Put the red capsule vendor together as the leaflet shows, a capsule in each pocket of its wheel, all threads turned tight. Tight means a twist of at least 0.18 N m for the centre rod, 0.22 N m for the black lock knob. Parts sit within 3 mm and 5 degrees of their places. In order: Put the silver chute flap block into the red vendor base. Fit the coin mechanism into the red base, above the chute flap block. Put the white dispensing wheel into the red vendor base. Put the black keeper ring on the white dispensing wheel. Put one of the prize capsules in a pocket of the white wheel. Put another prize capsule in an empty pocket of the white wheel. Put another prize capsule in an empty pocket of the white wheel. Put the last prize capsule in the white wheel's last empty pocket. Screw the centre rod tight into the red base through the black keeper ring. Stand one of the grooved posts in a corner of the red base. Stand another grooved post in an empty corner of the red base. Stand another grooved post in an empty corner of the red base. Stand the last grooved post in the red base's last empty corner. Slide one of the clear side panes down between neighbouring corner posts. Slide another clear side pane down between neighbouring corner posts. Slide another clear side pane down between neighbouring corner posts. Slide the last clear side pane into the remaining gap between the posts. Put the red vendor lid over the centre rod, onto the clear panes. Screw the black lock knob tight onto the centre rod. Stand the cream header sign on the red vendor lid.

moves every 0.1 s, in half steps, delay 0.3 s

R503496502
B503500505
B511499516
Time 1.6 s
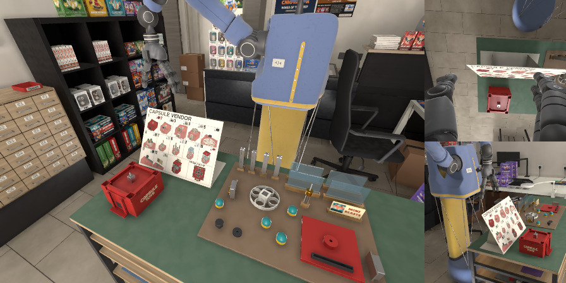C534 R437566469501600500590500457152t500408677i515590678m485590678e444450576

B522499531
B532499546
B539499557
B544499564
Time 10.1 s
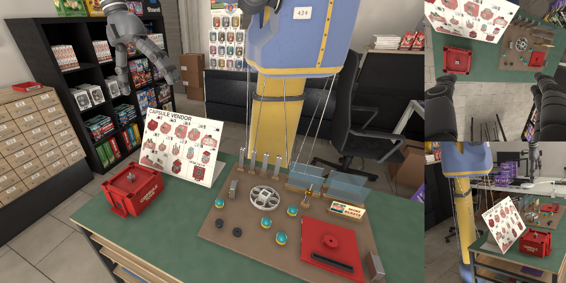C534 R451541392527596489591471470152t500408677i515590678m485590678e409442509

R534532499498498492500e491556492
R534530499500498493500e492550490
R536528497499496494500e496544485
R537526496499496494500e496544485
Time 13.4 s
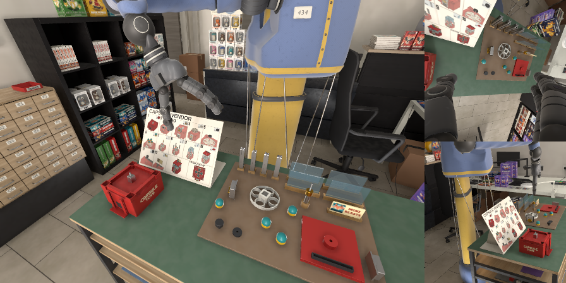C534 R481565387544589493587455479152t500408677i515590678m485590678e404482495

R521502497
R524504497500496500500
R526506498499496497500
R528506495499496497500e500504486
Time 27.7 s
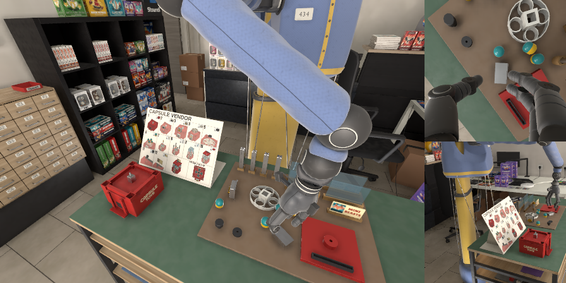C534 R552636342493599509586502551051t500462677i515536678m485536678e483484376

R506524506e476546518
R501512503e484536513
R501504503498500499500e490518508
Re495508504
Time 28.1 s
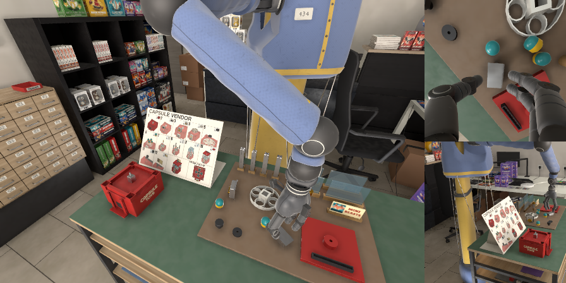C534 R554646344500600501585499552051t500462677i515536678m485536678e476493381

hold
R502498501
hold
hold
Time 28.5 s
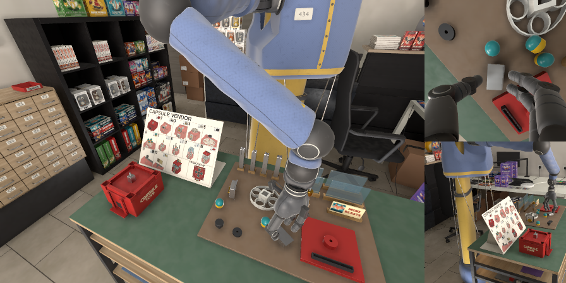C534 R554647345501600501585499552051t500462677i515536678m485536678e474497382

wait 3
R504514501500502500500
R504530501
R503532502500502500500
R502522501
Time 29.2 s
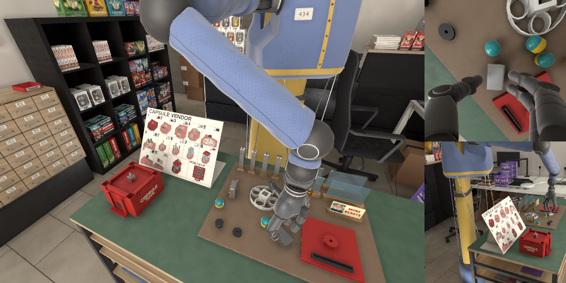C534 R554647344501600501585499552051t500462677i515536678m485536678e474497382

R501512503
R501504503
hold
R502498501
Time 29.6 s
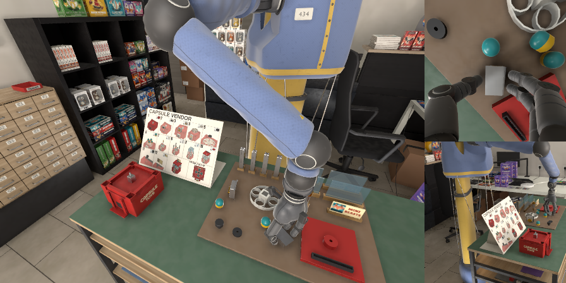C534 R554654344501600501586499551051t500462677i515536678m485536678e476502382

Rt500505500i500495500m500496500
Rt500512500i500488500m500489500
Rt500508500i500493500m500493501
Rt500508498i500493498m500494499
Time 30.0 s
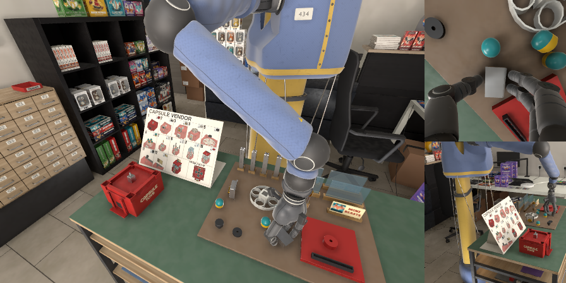C534 R554655344501600501586499551051t500462677i515536678m485536678e476503382

Rt500517493i500487495m500488496
Rt500527489i500479493m500480493
R502494501t500527489i500479493m500479493
R498480503t500528488i500477492m500478492e496484499
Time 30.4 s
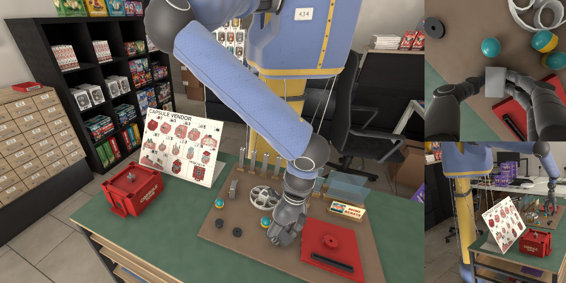C534 R554655344501600501586499551036t500470677i515529678m485529678e476503382

R492462504m500477492
R482450505500502500500
R467448509t500528488i500476492
R449452511500506500500
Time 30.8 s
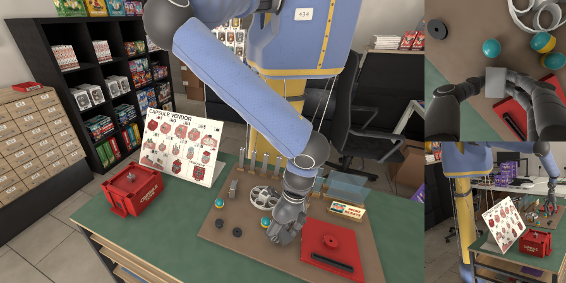C534 R554652344501600500586499551034t500472676i515528678m485528678e475501382

R435458514500510500500
R422466515500510500500e435474543
R414474517502512501500e434480547
R410484519502514501500e434486552
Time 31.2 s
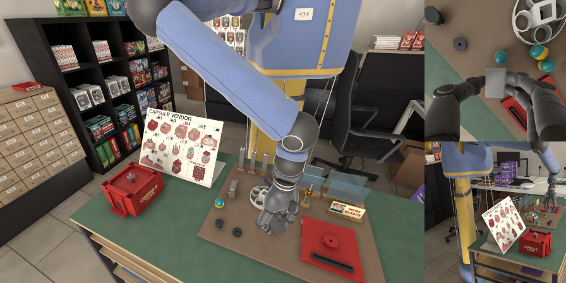C534 R544642346501600500588499548034t500472676i515528678m485528678e466494387

R408488518500516500500e438488552
R408492518500516500500
R409494521502516501500
R409496521502514501500
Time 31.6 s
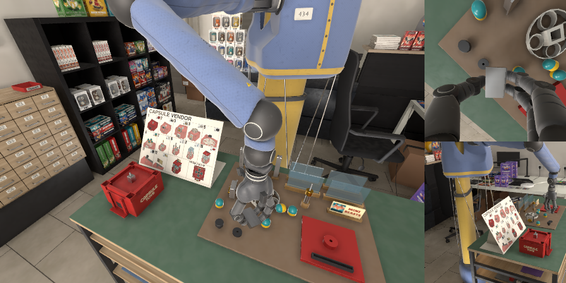C534 R525638350501600500592499539034t500472676i515528678m485528678e452489398

R408498518500514500500e450498556
R408500518500516500500
R410502519499516502500e450522567
R410506519499516502500
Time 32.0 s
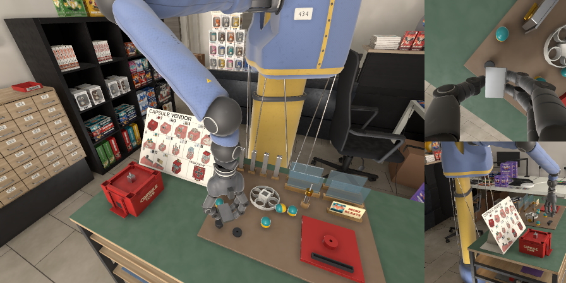C534 R504637354502600501596498528034t500472676i515528678m485528678e438488411

R409512521500514500500
R416520518500512500500
R422528515499510502500
R438538514499508502500
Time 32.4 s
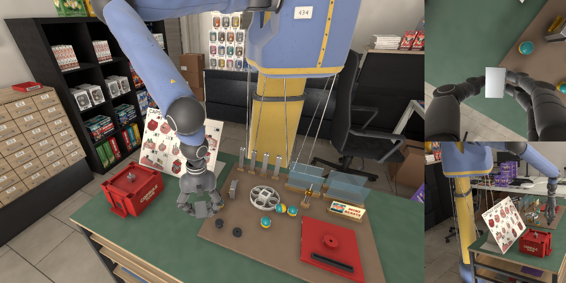C534 R484639358502600500599498516034t500472676i515528678m485528678e427490425

R452542511
R471538507499502502500e502514497
R485532504
R493520503
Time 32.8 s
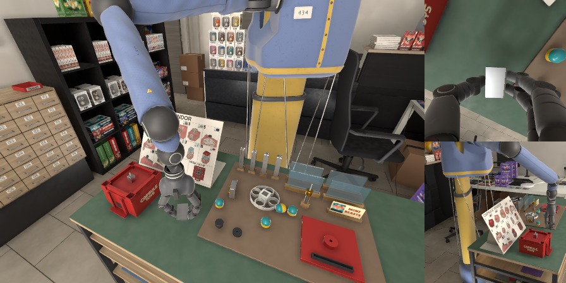C534 R468647361502600500600498509034t500472675i515528678m485528678e422493434

R499510504
R502504504
hold
hold
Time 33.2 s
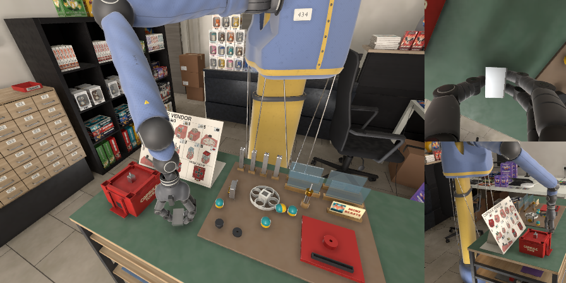C534 R464654361501600500600499509034t500472676i515528678m485528678e423496434

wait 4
R502498501499502497500
R502504501499502494500
R500506500499502494500
R500506500
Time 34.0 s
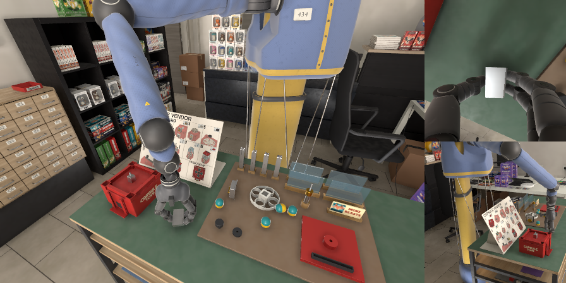C534 R464655361501600500600499509034t500472675i515528678m485528678e423496434

R502508501
R503508502t500527489m500476491
hold
R502496501
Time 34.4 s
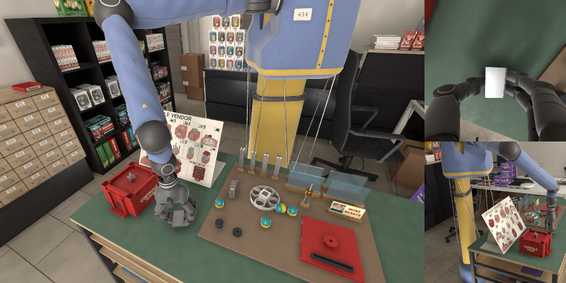C534 R464656361505600499600495507034t500472676i515528678m485528678e423497434

R501496503
hold
hold
hold
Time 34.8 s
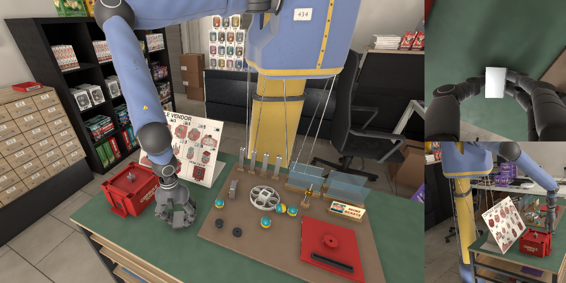C534 R464657361504600499600496507034t500472675i515528678m485528677e423498434

hold
Rt500515495i500487496m500486496
Rt500501500i500499500m500499500
Rt500499500i500501500m500501500
Rt500498500i500502500m500502500
Rt500497500i500503500m500503500
Rt500493500i500506500m500506500
Rt500491501i500506500m500506500
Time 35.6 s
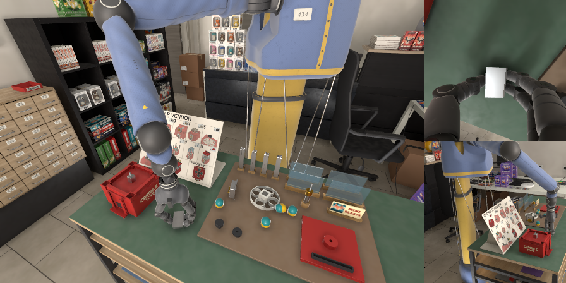C534 R464657361504600499600496507037t500471676i515530678m485530678e423498434

Rt500491501i500504500m500504500
Rt500493501m500501500
Rt500494501
R502492501
R502478501501502498500
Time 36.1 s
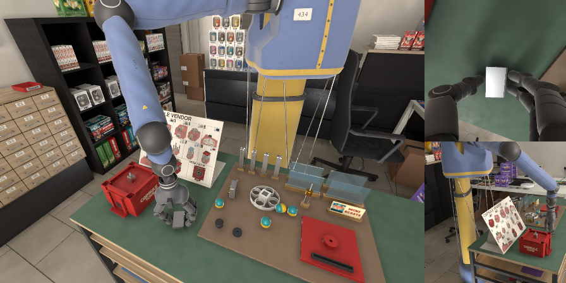C534 R464657361504600499600496507050t500464676i515536678m485537678e423498434

R502466501501506496500t500501500
R501462503500514493500t500503500
R502466504503526488500t500494500i500509500m500509500
R501470503508538481500t500491500i500511500m500511500
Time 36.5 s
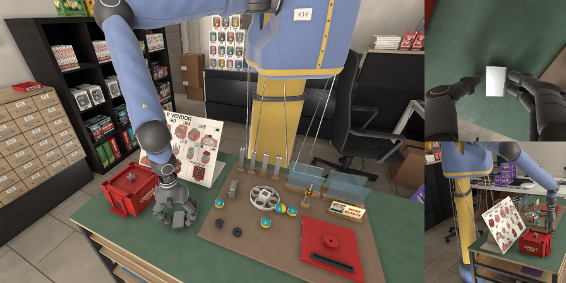C534 R464655361505600500600495507056t500458677i515536678m485537678e422497435

R499476502511548476500i500510500m500510500
R497482501513554473500e490508522
R496484502516558472500e491510520
R497484501519558472500e493516517
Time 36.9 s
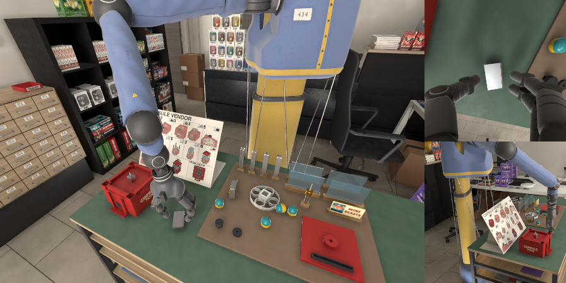C534 R464648361514599500598486487065t500455677i515543678m485543678e419495441

R498486503525558471500e498518511
R496486502526556472500
R496486502528554473500
R496488502529550474500
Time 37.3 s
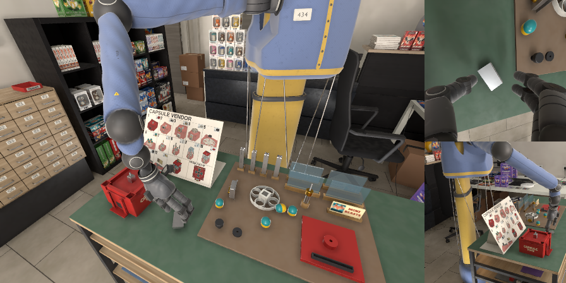C534 R464645361534594502579472445074t500451677i515548678m485547678e416497447

R494494501528544476500
R494500501525536481500
R495506504519526486500
R498512503511516491500
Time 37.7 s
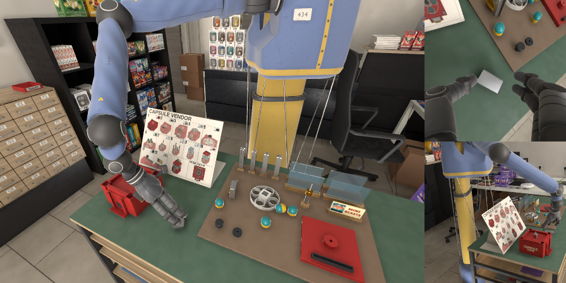C534 R463642361554584503543475413074t500451677i515548678m485547678e416501449

R498514503506508494500
R499510502
R502506504
R503502502
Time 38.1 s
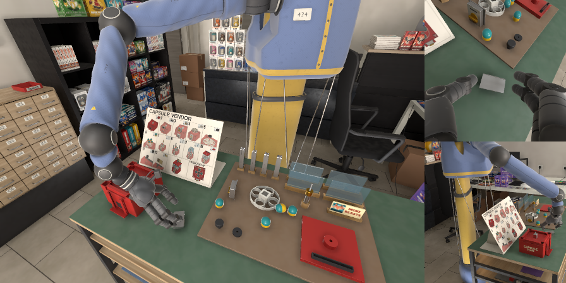C534 R462644361564577503522486403074t500451677i515548678m485547678e417506449

R502498501
hold
hold
hold
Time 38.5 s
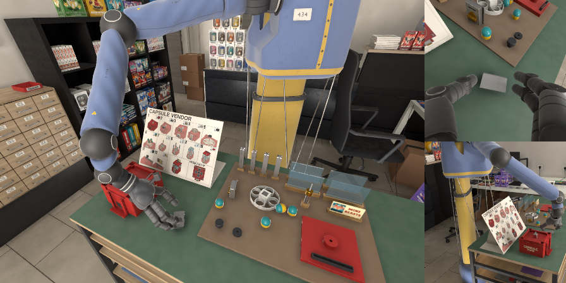C534 R462646361565576503520487403074t500451677i515548678m485547678e417507448

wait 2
R503514502502500501500
R503530502503500499500
R504532501503500499500
R502524501
R503514502
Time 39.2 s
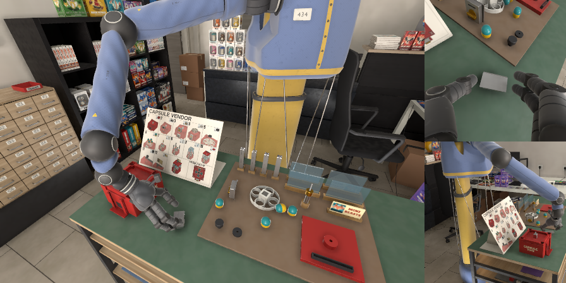C534 R462649361564576504520487403074t500451677i515548678m485547678e418508447

R502504504t500504500i500496500m500496500
Rt500512500i500488500m500488500
Rt500508499i500494499m500494499
R502498501t500502500i500498500m500498500
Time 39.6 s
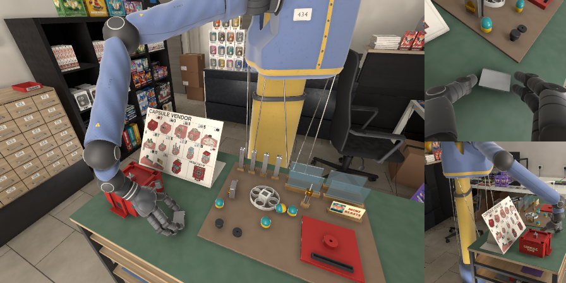C534 R462654361565576504520488403074t500451677i515548678m485547678e420512444

Rt500503500i500498500m500498500
Rt500516497i500488498m500487498
Rt500528492i500479495m500478495
Rt500532489i500477494m500473493
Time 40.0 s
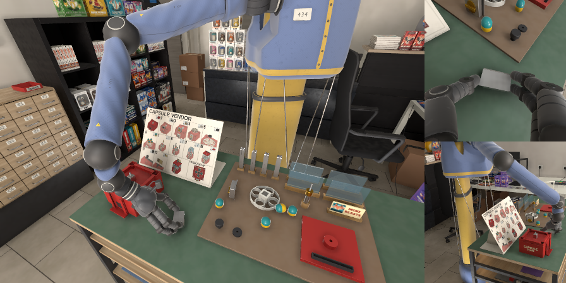C534 R462654361565576504520488403062t500457677i515541678m485542678e420512444

R503494502t500525492i500487497m500473494
R503480502496498502500t500519495i500496500m500473495e498486499
R505468503491496506500t500512497i500504502m500476496
R508462506482492512500t500508499i500508503m500479497
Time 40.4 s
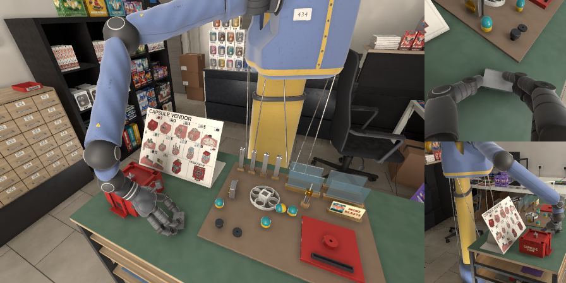C534 R462654361565576504520488403045t500466675i515520673m485546678e420512444

R511466509472488520500t500506500i500509503m500481498
R513470509462482528500t500505500i500508502m500483498
R517478511456476533500t500505499i500506501m500486498
R518486509454472539500t500505499i500504501
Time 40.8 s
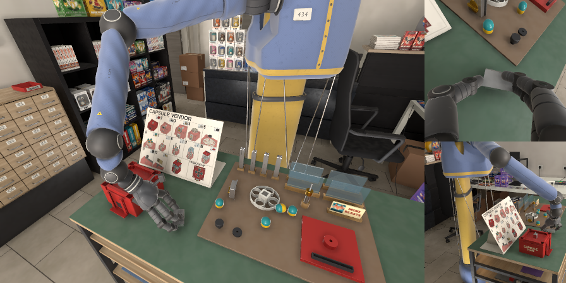C534 R463649362559581499526480405048t500464676i515523675m485546678e417507449

R518490509455470545500i500503501m500488499
R519492511458470549500t500508498i500501500m500485498
R519494511460470553500t500510498i500499500m500484498
R519496511465468556500
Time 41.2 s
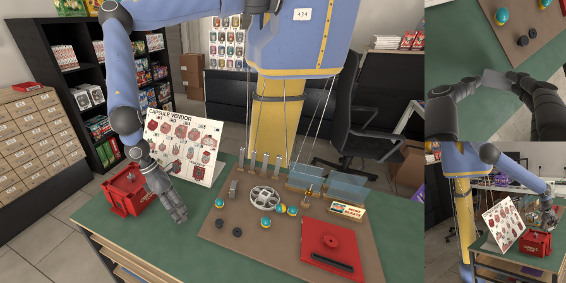C534 R465646363537591480551462423053t500461677i515530677m485544678e411500463

R519498511469470556500e503506492
R521500512474472557500m500486498
R522502510478474558500
R523510513483478554500t500509499m500487498
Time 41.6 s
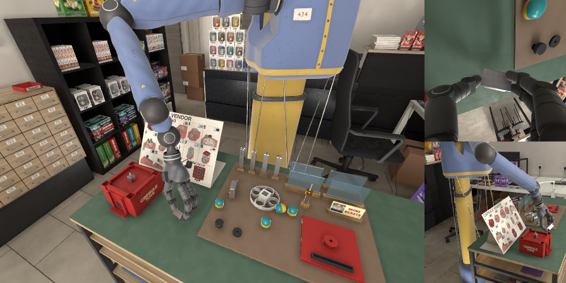C534 R468645364507591460581471449053t500461677i515529677m485543679e409499469

R524514511487482544500
R519518511492488530500t500508499i500501500m500488498
R512520508495494518500t500507498
R508518506i500502500m500489498
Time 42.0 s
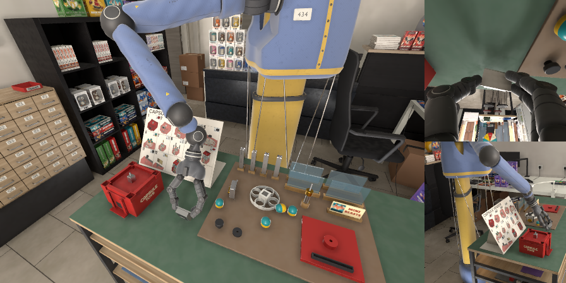C534 R472646366481582446595501468053t500461677i515529677m485543679e411503463

R505512503t500506498
R502504501497500501500t500507499m500487498
R502500501t500510498i500498499m500485497
Rt500512498i500496499m500483497
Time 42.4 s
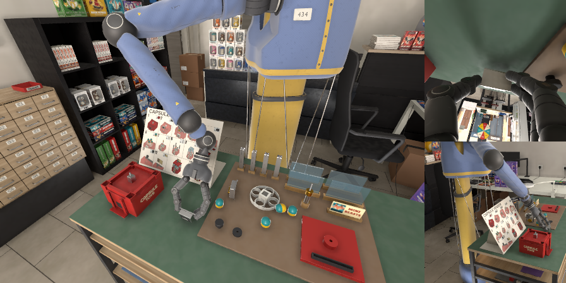C534 R474651367474578443595511471054t500461677i515530677m485543679e414509458

hold
hold
Rt500511498m500485498
Rt500509498i500501500m500487498
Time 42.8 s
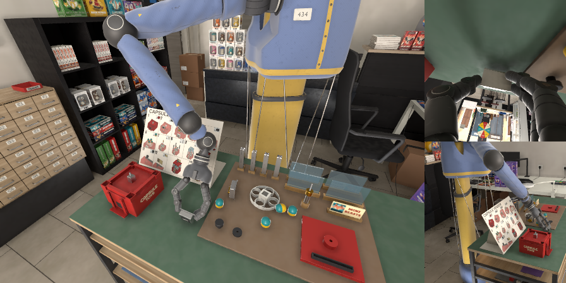C534 R474651367474578443595511471052t500461677i515529676m485543678e414510458

Ri500502501
Rt500508499m500487498
Ri500502501
Rt500507499
Rm500488498
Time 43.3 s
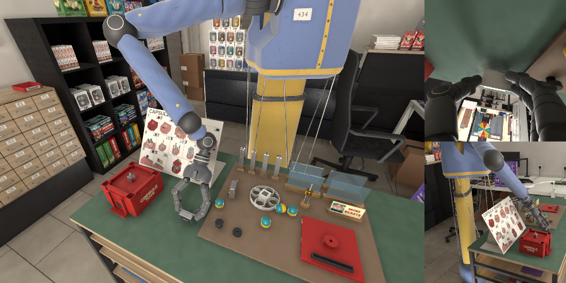C534 R474651367474578443595511471053t500461677i515529677m485543679e414510458

Ri500501500
hold
R501500503496498499500t500507499i500501500
R499504504493498500500
R499506504493500500500m500487498
R501508503
R502508501t500508498m500486497
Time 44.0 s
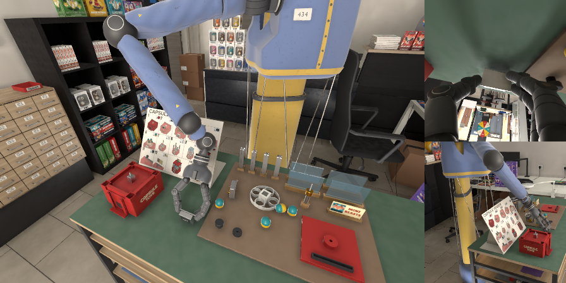C534 R473652367474577441595510472054t500461677i515530677m485543679e414510458

hold
Ri500499500
Rt500510498
Rt500511498i500498499m500485498
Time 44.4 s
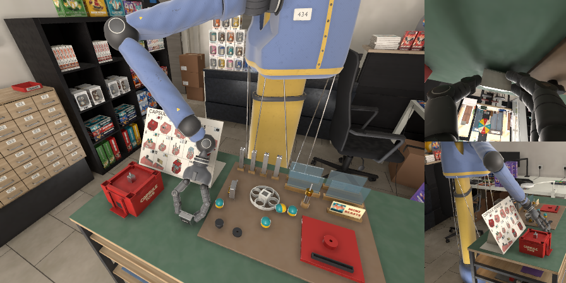C534 R473654367474575439595509471054t500461677i515531677m485543678e414511458

R502498501t500510498m500487498
Rt500504500i500499500m500495500
Rt500499500i500502501m500501500
Rt500498500i500504501m500502500
Rt500497500i500505501m500503500
